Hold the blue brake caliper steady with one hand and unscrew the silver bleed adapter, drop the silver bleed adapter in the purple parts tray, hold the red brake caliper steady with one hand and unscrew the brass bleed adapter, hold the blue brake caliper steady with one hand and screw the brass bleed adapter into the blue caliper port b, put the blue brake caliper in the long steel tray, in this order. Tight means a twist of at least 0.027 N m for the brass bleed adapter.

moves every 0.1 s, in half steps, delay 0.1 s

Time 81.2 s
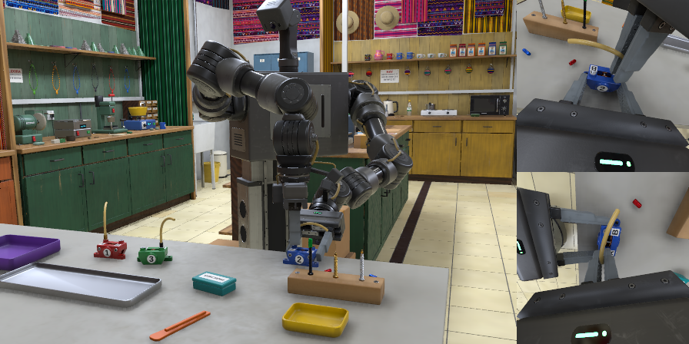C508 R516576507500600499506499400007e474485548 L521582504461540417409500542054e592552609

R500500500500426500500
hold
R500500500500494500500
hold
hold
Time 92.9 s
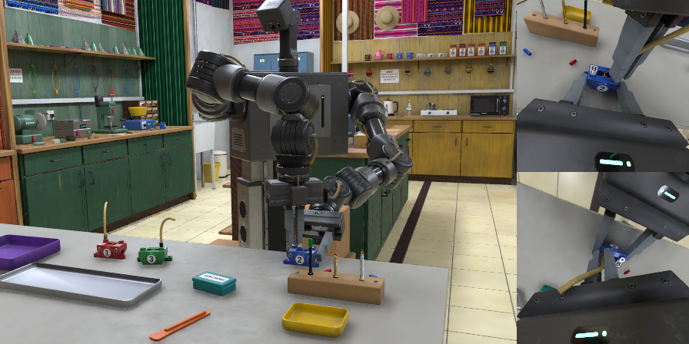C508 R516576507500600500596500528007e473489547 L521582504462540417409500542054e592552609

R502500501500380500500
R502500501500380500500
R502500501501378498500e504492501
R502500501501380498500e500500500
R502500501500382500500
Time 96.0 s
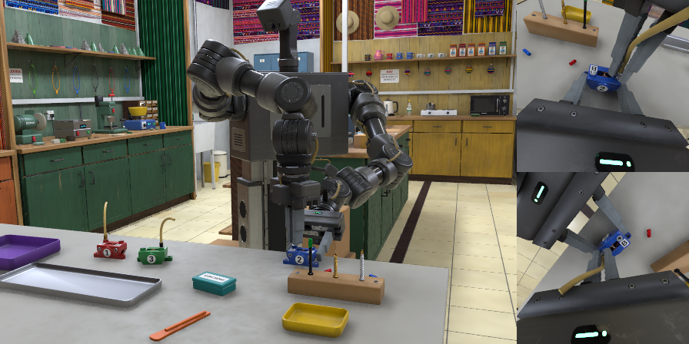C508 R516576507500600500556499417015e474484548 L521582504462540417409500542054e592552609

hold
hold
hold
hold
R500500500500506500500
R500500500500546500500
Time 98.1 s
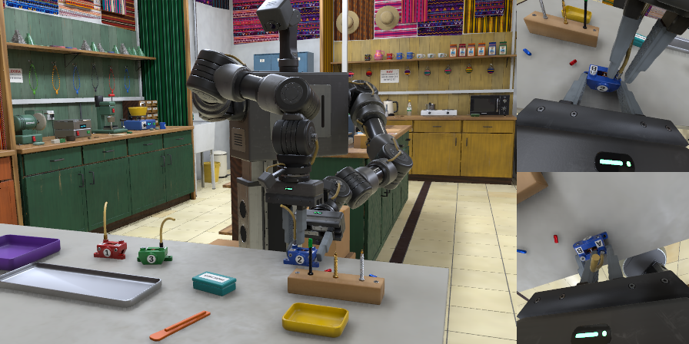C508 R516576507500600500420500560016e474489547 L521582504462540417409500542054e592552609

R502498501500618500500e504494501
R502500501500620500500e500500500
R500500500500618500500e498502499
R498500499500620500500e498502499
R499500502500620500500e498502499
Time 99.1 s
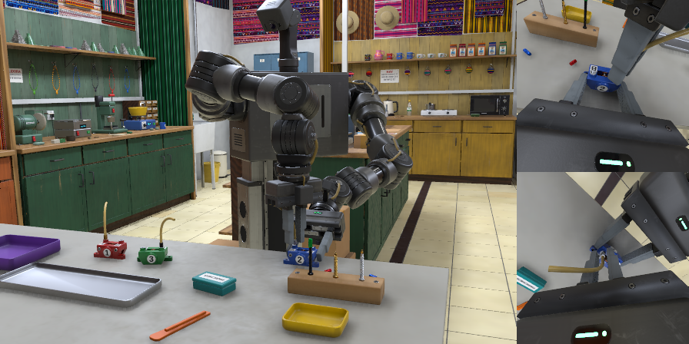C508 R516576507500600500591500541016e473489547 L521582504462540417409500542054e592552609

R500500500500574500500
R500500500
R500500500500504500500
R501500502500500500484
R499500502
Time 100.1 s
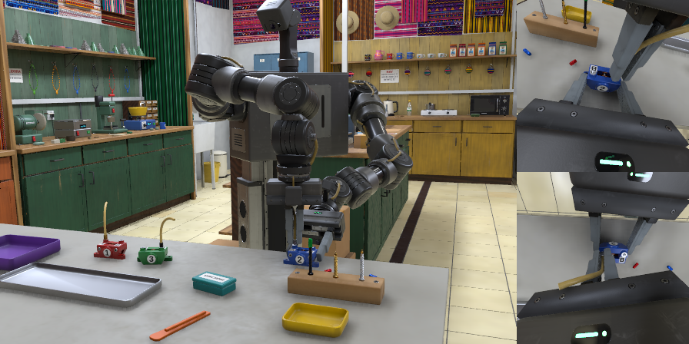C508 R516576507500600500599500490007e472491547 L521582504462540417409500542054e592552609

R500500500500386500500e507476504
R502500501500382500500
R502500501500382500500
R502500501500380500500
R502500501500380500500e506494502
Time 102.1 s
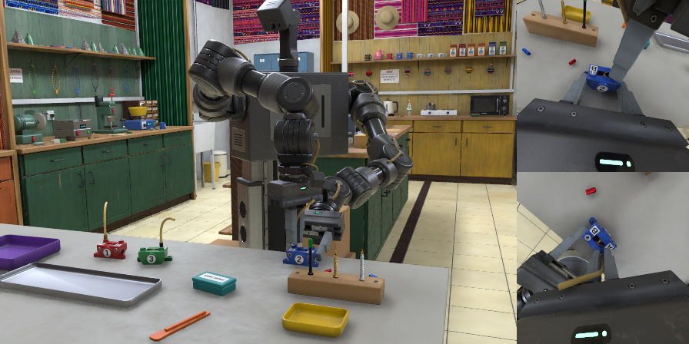C508 R516576507499600499430499429007e475484548 L521582505461540417409500542054e592552609

R499500502502380501500
R499500502500380500500e498500499
R500500500500380500500e496504499
R498498501500388500500
R498496499500428500500
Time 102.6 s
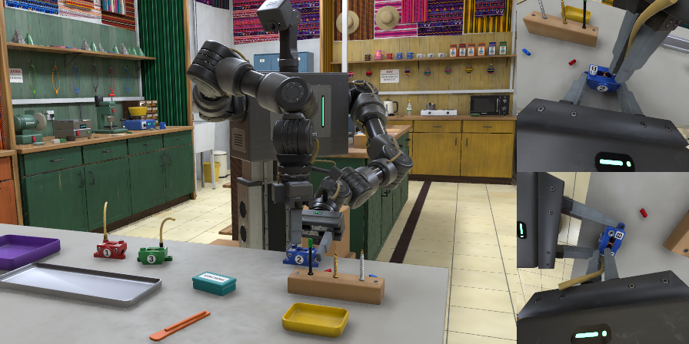C508 R516576507500600499527499404007e474484548 L521582504461540417409500542054e592552609

R500494500500468500500
hold
hold
hold
R500498500500502500514
R500500500500508500509
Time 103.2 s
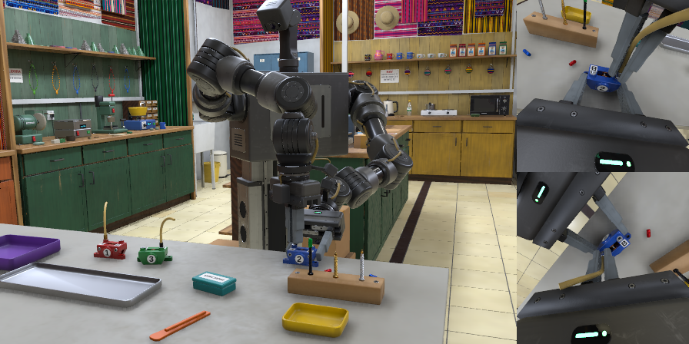C508 R516575507500600499557499418007e474483549 L521582504461540417409500542054e592552609

R499502502500546500500
R499502502500590500500
R498502499500616500500
R498500499500620500500
R500500500500622500500e497516497
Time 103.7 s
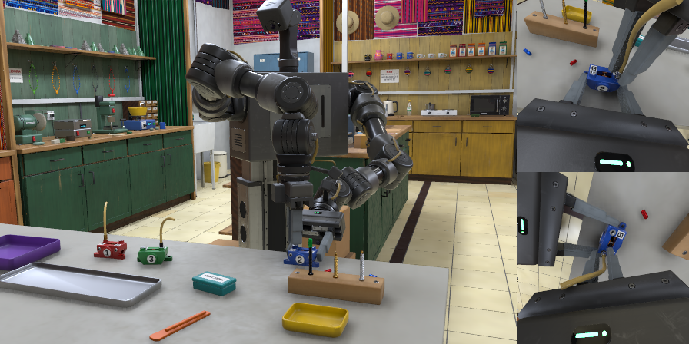C508 R516576507500600499509499400016e473486548 L521582504462540417409500542054e592552609

R500500500500620500500
R502500501500620500500e504504499
R499500502500618500500e504494501
R500498500500620500500
R499500502500620500500e502498501
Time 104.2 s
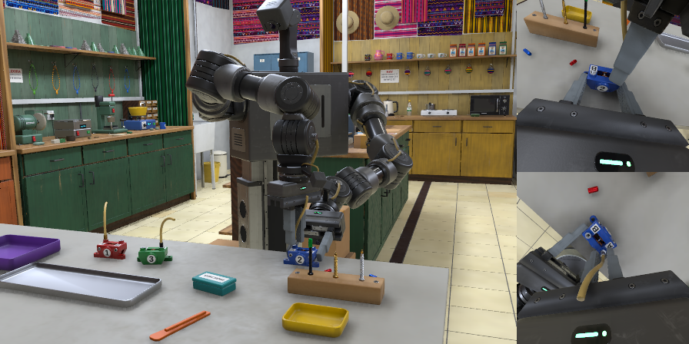C508 R516576507500600499419499442016e473489547 L521582504462540417409500542054e592552609

R500502500500620500500
R502498501500622500500e502498501
R499500502500622500500e502496501
R500498500500620500500
R500500500500618500500e500500500
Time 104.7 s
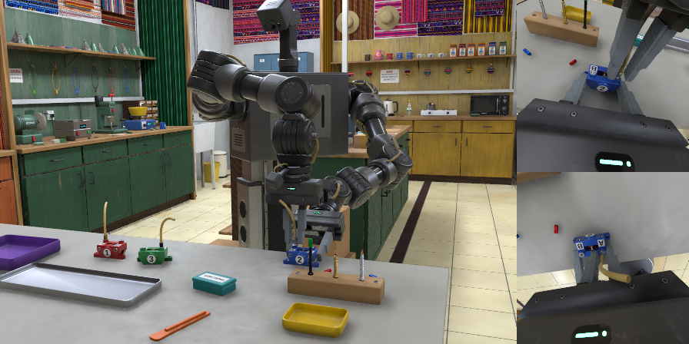C508 R516576507500600500409500542016e474489547 L521582504462540417409500542054e592552609

R500502500500620500500e502498501
R500500500500620500500
R499500502500620500500e498502499
R498500499500622500500e498502499
R500498500500620500500e502494501
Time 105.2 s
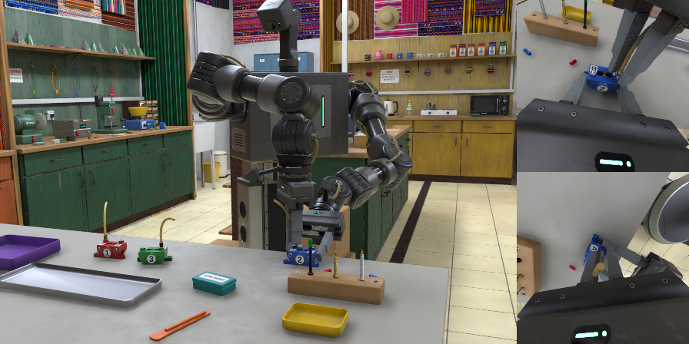C508 R516576507500600500490500600016e473490547 L521582504462540417409500542054e592552609

R502500501500620500500e498496501
R502498501500620500500e500500500
R500500500500618500500e500500500
R500500500500622500500
R500500500500620500500e498504499
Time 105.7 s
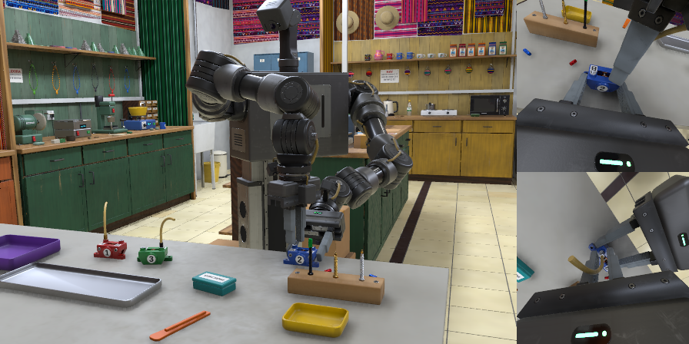C508 R516576507500600500581500559016e473489547 L521582504462540417409500542054e592552609

R499500502501612498500
R500498500500574500500
R500500500500532500500
hold
R500500500500500500484
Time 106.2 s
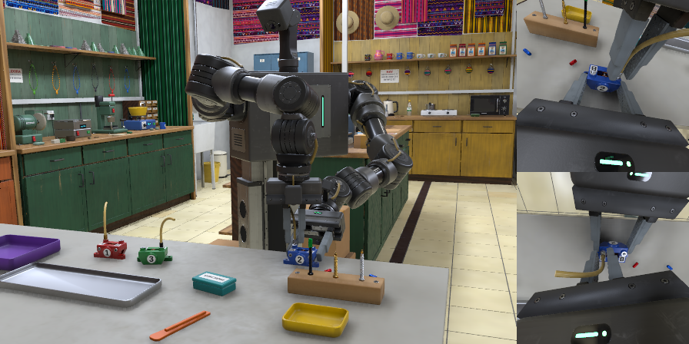C508 R516576507500600500599500488016e473491547 L521582504462540417409500542054e592552609

R500500500500498500500
hold
hold
R500500500500492500500
R500500500500454500500e501486502
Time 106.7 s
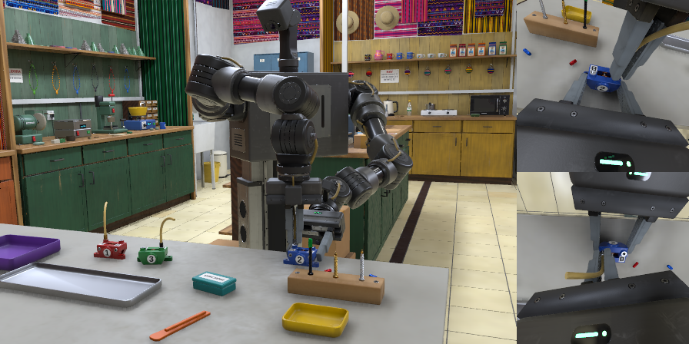C508 R516576507500600500599500488007e473491547 L521582504462540417409500542054e592552609

R499500502500410500500
R501500502500384500500
R502500501500380500500e507474506
R502500501500380500500
R502500501500380500500e505486504
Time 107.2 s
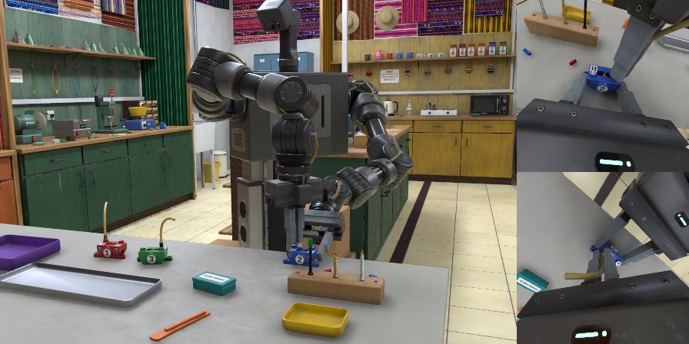C508 R516576507500600500583500556007e474487548 L521582504462540417409500542054e592552609

R502500501500380500500
R500500500500380500500e500500500
R501500502500380500500
R501500502500380500500e498502499
R501500502502380501500e502502501
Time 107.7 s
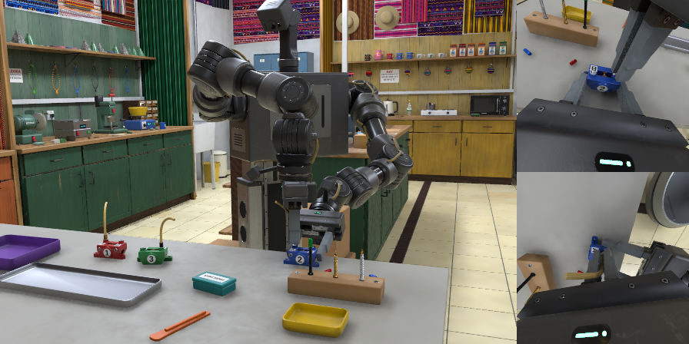C508 R516576507500600500493500600007e475484548 L521582504462540417409500542054e592552609

R502500501502382501500e500504500
R499500502502380501500e500500500
R499500502500382500500e498500499
R499500502500382500500e498500499
R499500502502380501500e498504499
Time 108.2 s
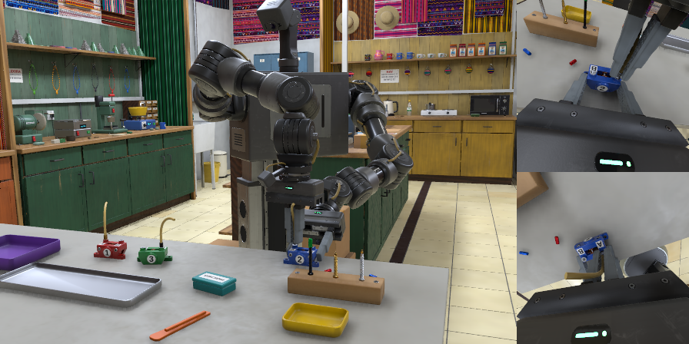C508 R516576507499600500410499544007e475484548 L521582505461540417409500542054e592552609

R499500502502380501500
R501500502502380501500e498498501
R499500502500380500500e496502499
R499500502502380501500
R499500502502380501500e498502499
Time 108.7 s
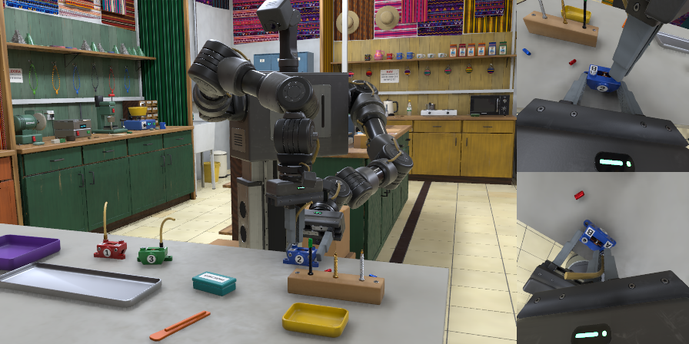C508 R516575507499600499417499445007e475484548 L521582505461540417409500542054e592552609

R499500502500380500500e494504498
R500500500500380500500e492508498
R500500500502380501500
R500500500502380501500e500502500
R500500500500388500500
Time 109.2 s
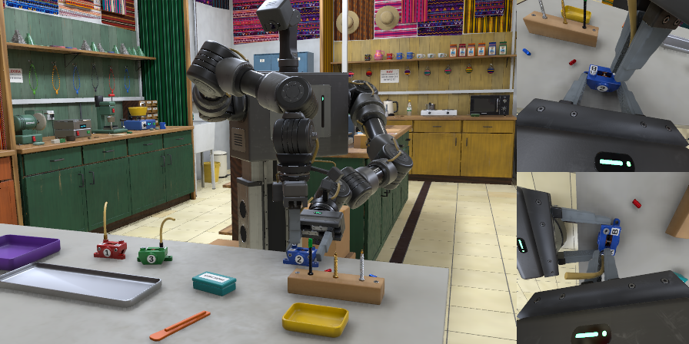C508 R516575507500600499506499400007e475484548 L521582504461540417409500542054e592552609

R499498502500426500500
R499494502500470500500
hold
hold
hold
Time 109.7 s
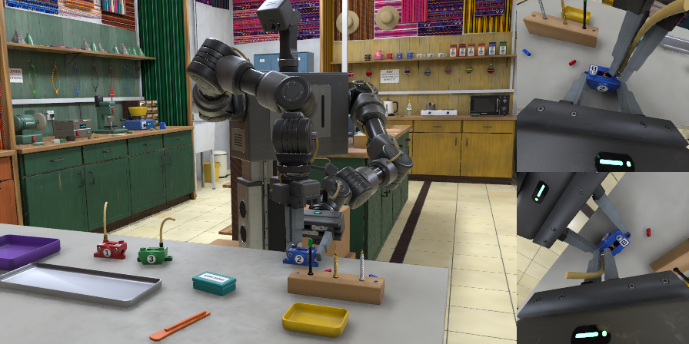C508 R516575507500600499556499417007e474483549 L521582504461540417409500542054e592552609

R500500500500500500515
R500502500500508500509
R500502500500546500500
R500500500501590498500
R500502500500614500500
R500500500500620500500
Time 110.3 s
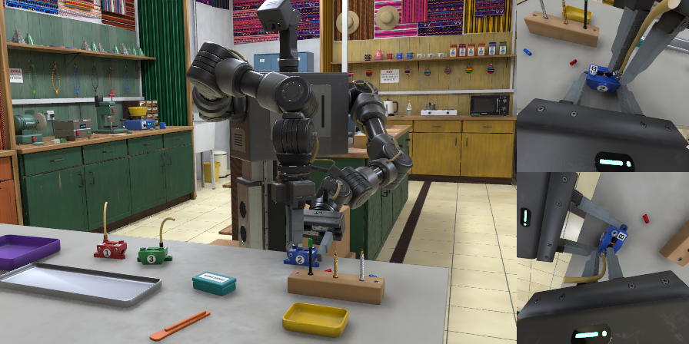C508 R516575507500600499519499402016e474485548 L521582504462540417409500542054e592552609

R499500502500620500500e497514497
R498500499500618500500
R500500500500620500500e502500501
R499502502500620500500
R502498501500618500500e502498501
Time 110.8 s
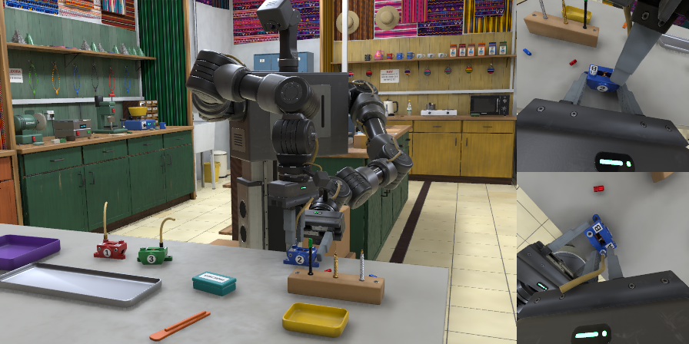C508 R516576507500600500425499434016e473489547 L521582504462540417409500542054e592552609

R499500502500620500500e502496501
R500498500500620500500e504494501
R499500502500620500500e500500500
R500500500500620500500e500500500
R500500500500618500500
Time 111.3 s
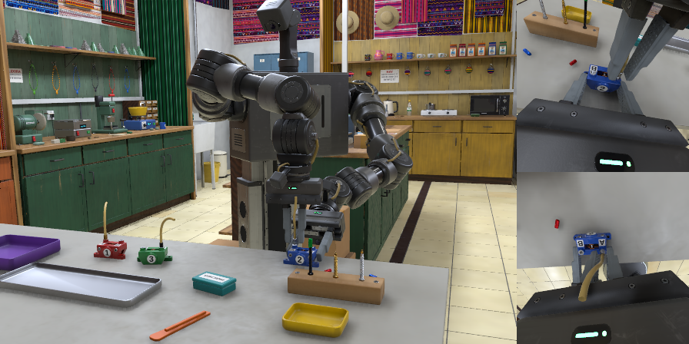C508 R516575507500600500405500532016e474489547 L521582504462540417409500542054e592552609

R500500500500620500500e504502499
R500500500500620500500e504494501
R502498501500618500500
R499500502500620500500e500498500
R498502499500622500500
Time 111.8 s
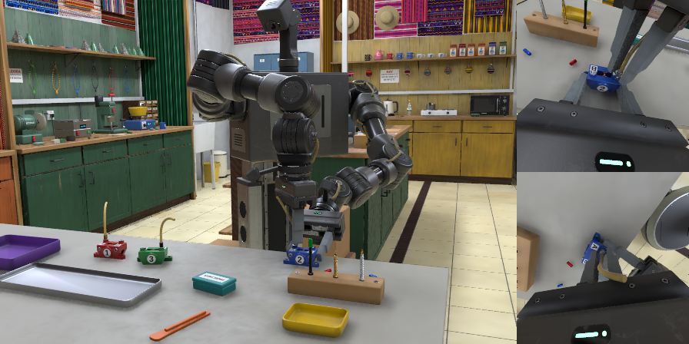C508 R516575507500600500479500598016e474489547 L521582504462540417409500542054e592552609

R500498500500620500500e500498500
R500500500500620500500e500498500
R502498501500620500500e500498500
R502500501500620500500e496500501
R500500500500620500500
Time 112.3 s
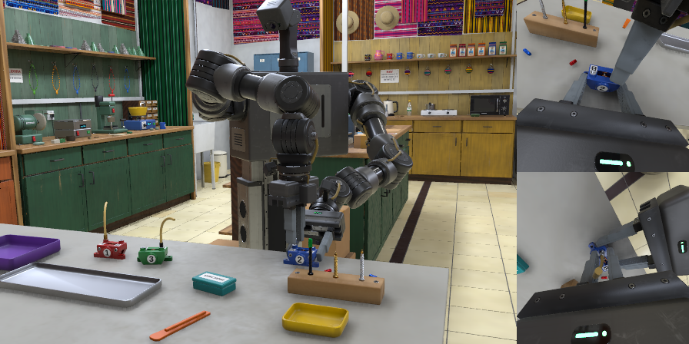C508 R516575507500600500575500566016e473489547 L521582504462540417409500542054e592552609

R500500500500620500500e494512498
R500500500501612498500e496504499
R500500500500572500500
R500500500500530500500
R500500500
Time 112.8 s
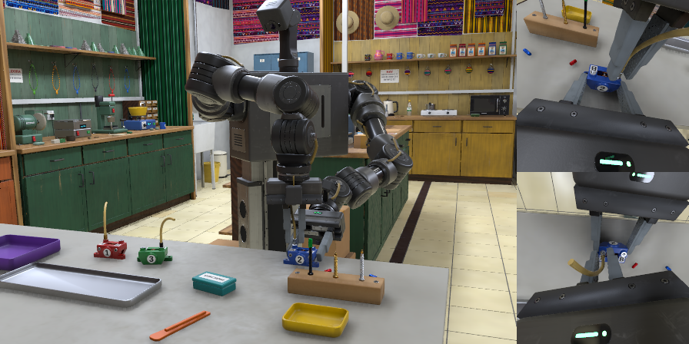C508 R516576507500600500599500489016e473490547 L521582504462540417409500542054e592552609

R498500499500500500484
hold
hold
hold
R501500502500492500500
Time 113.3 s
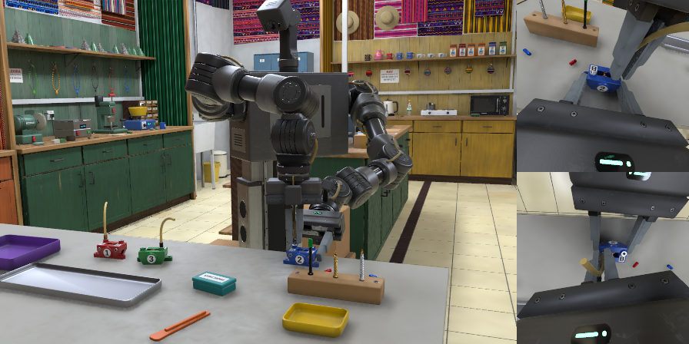C508 R516576507500600500599499488007e473490547 L521582504462540417409500542054e592552609

R501500502500454500500
R501500502500410500500e505480504
R502500501500384500500
R502500501500380500500
R500500500500380500500
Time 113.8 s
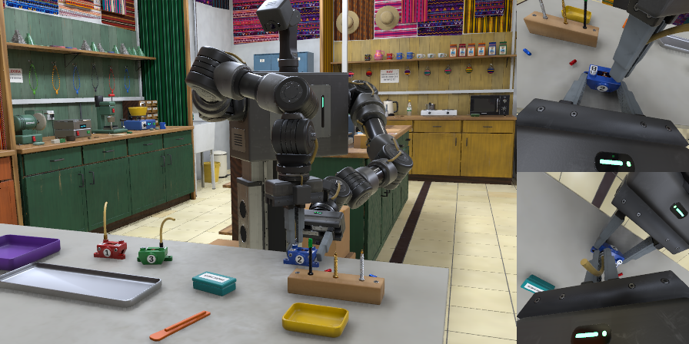C508 R516576507500600500588500547007e473487548 L521582504462540417409500542054e592552609

R500500500500380500500
R499500502500380500500e504494501
R501500502500380500500
R502500501502382501500e504500501
R502500501502380501500e504506499
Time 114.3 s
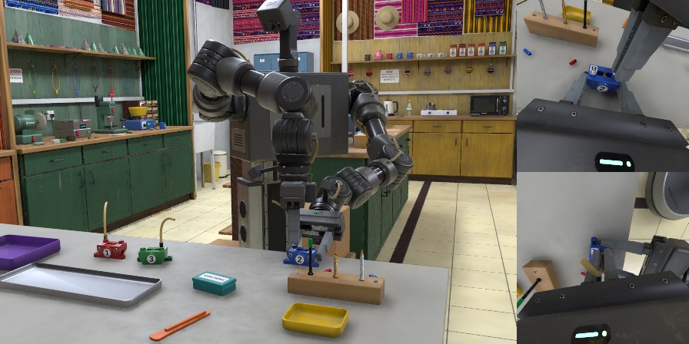C508 R516576507500600500504500600007e475484548 L521582504461540417409500542054e592552609

R501500502500378500500e499508498
R499500502500380500500
R499500502500380500500e500498500
R499500502502380501500e500502500
R501500502502380501500
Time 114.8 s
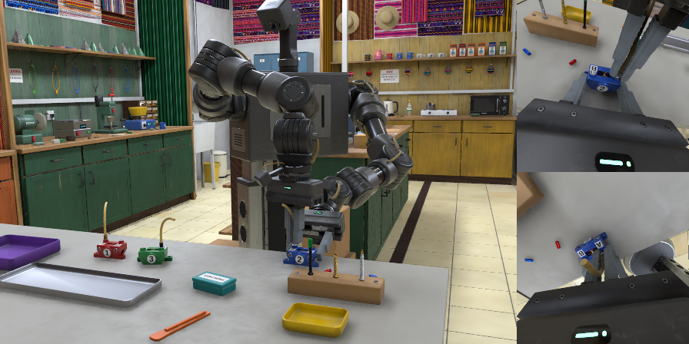C508 R516575507499600500415499553007e475484548 L521582505461540417409500542054e592552609

R501500502502380501500e500502500
R501500502500380500500e496504499
R499500502501382498500e494502498
R499500502502380499500e498500499
R499500502502378501500e498502499
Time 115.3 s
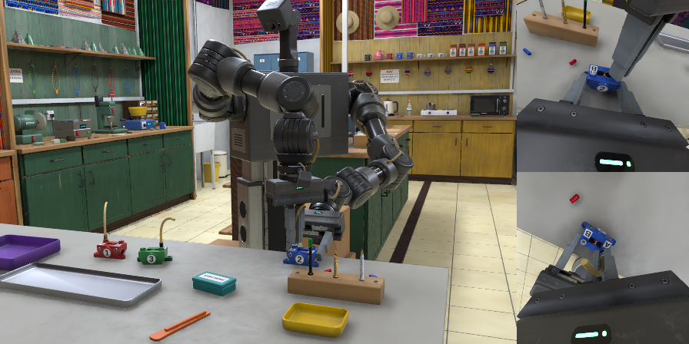C508 R516575507500600499411499454007e475484548 L521582505461540417409500542054e592552609

R499500502500378500500e496502499
R499500502500380500500e496502499
R500500500500382500500e498500499
R500500500500382500500e500498500
R500500500500380500500e500498500
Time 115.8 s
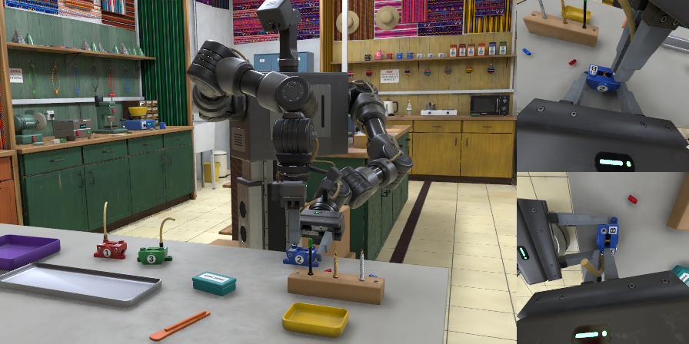C508 R516575507500600499495499400007e474484548 L521582504461540417409500542054e592552609

R500498500500388500500
R500496500500426500500
R499494502
R500494500500494500500
hold
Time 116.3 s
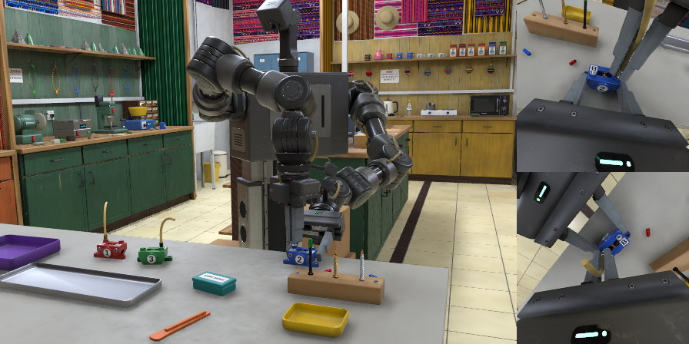C508 R516575507501600499556499417007e474482549 L521582504462540417409500542054e592552609

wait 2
R500496500
R499488502
R501480502
R502476501 L500500500500500500526
R500478500
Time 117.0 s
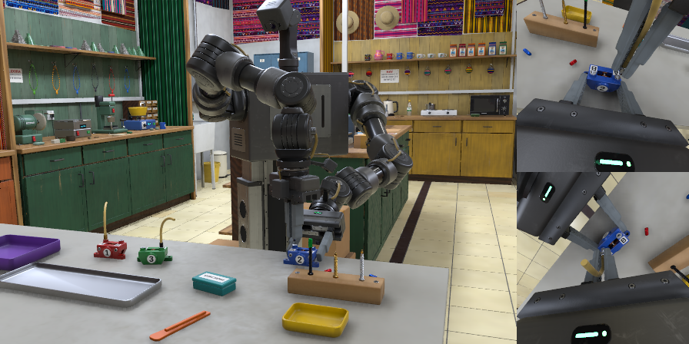C508 R516572507501600499556499417007e474481549 L521582504462540417409500542054e592552609

R500484500502508501500
R500492500502546501500
R500496500500590500500 L501498502
R500500500499614502500 L505494512
R500500500500618500500 L511490526
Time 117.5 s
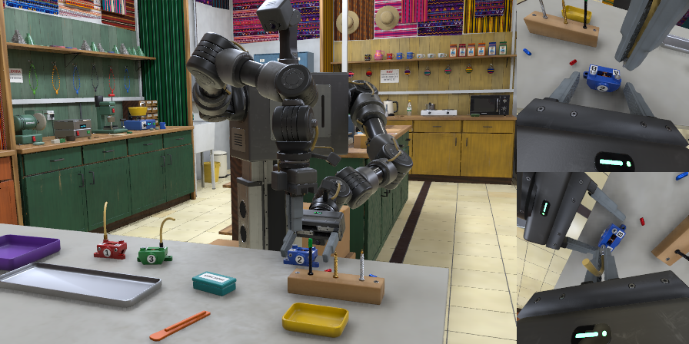C508 R516569507500600500529500404007e474480549 L521582504462540417409500542080e592552609

R499500502500620500500e499516496 L519482551500502500500
R498498499500614500500e498502499 L521476573500506500500
R492490498498574499500 L507470591500514500500
R482476491498536499500e486480504 L492466602500520500500
R464458481497518497500 L474464605500528500500
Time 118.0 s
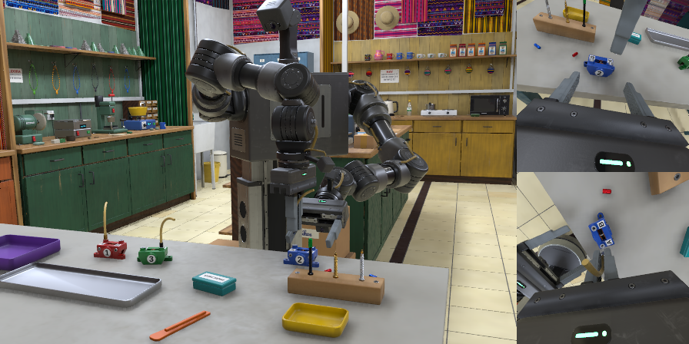C508 R516568507500600499441499420007e473483548 L524578518458540419411500546080e606556613

R448444472495518494500 L464464604500532500500
R430438467493524494500 L459472586500530500500
R419444464491528493500 L459480563500524500500
R407460461490532491500 L465490534502516501500
R398480462490534491500 L476498512502508501500
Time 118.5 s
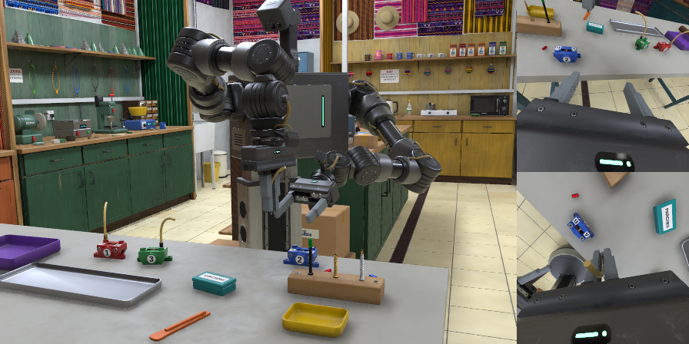C508 R502556500504600494426499433007e461476551 L516570541441540430424501565080e615557616

R392490465490536493500 L485502500
R388496470487536494500 L494502500500502500500
R384498475487536496500 L500500500
R385498481487536496500
R385498488487536496500e413508533
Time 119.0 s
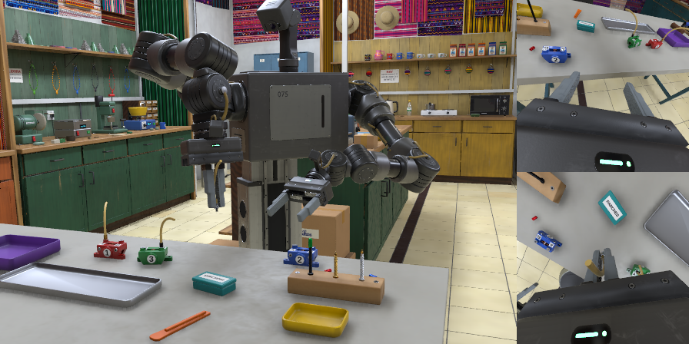C508 R474553492507598483409499459007e437478555 L513570542438540432426500567080e614556616

R382500489487536496500e414512538
R379500492486536498500e420514539
R379498494486536498500e426516539
R381498501486536498500
R381498507488536499500
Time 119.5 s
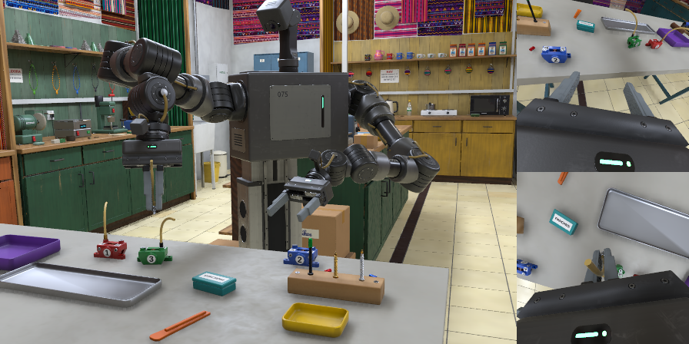C508 R445553489502595470401499489007e417481564 L513570542438540433426500568080e614556616

R382498518489536501500
R383498523489534503500
R382498526489536503500
R383498529491536504500
R383498531491536504500
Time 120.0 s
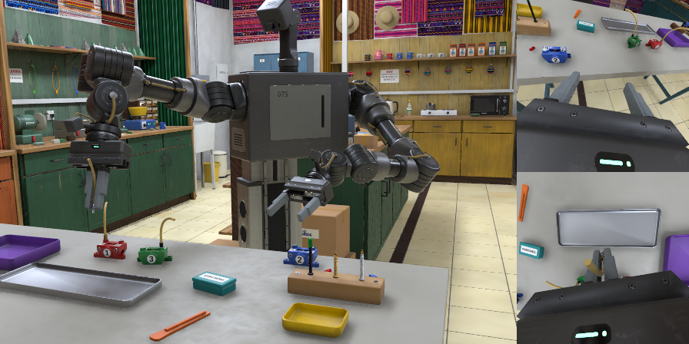C508 R415552493491592461402499520007e400487576 L513570542438540433426500568080e614556616

R386500536493534504500
R388500543495534503500
R388500549498536501500
R395506553498534501500
R400516557499534502500
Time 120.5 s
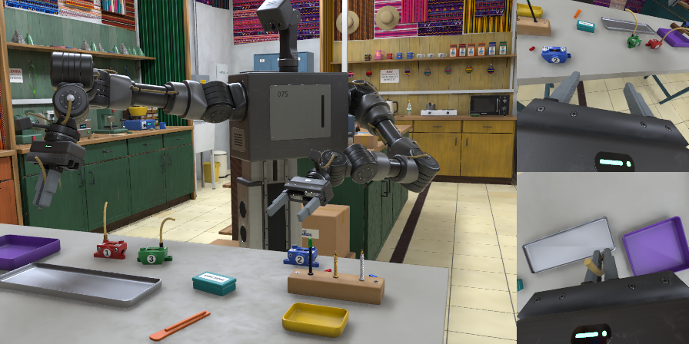C508 R386552503478589461413500549007e389494588 L513570542438540433426500568080e614556616

R409534557500532500500
R419548551500528500500
R430560548499524502500
R442560544501520502500
R459548534500514500500
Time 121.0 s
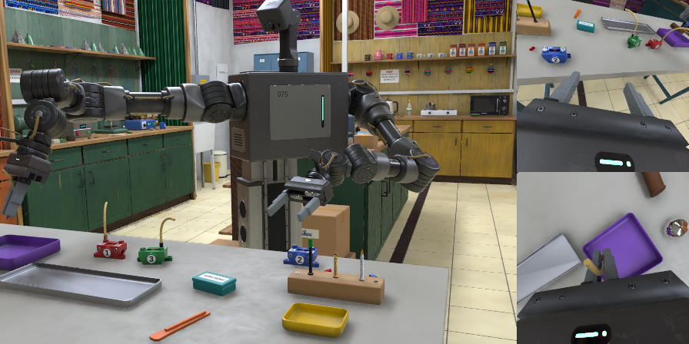C508 R364562516468589467428500570007e383504598 L513570542438540433426500568080e614556616

R473532521500510500500
R487516511
hold
hold
hold
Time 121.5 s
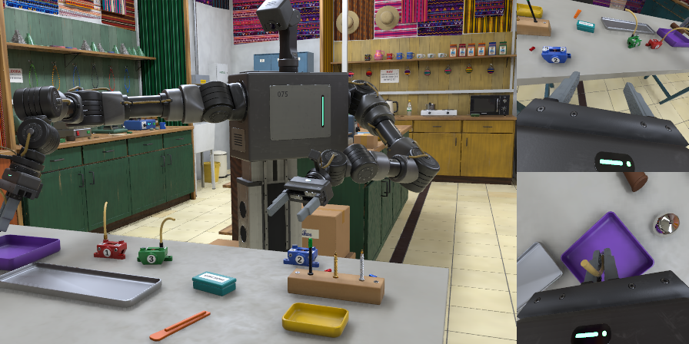C508 R357569521466589470434500575007e381507602 L513570542438540432426500568080e614556616

hold
hold
R502498499
hold
R502498501
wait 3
R500506500
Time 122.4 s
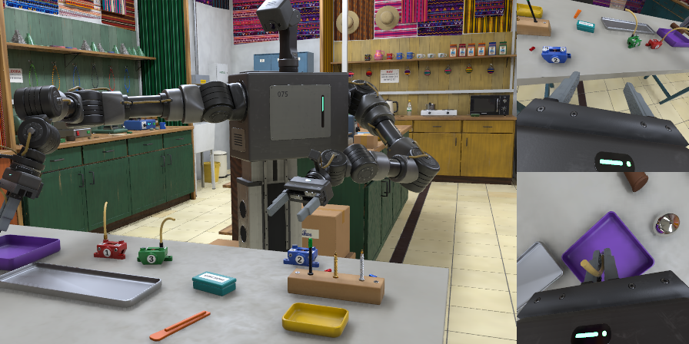C508 R357569521466589470434500575007e381507602 L513570542438540432426500568080e614556616

R498514499
R498528499
R499538498
R499544498
R497542497
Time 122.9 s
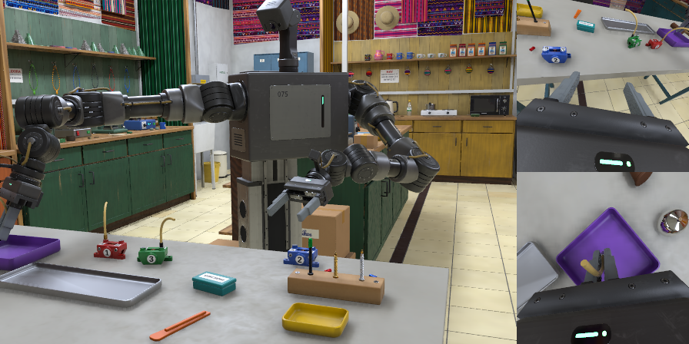C508 R357575521466589470434499575007e381507601 L513570542438540432426500567080e614556616

R498534499
R498522499500500500540
R500510500500500500540
R500502500500500500540
R501500502500500500534
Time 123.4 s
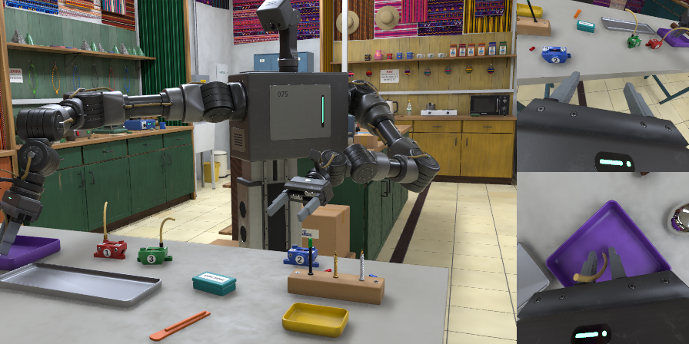C508 R356582520466589470434499575029e382507600 L513570542438540432426500568080e614556616

hold
hold
R500498500
hold
hold
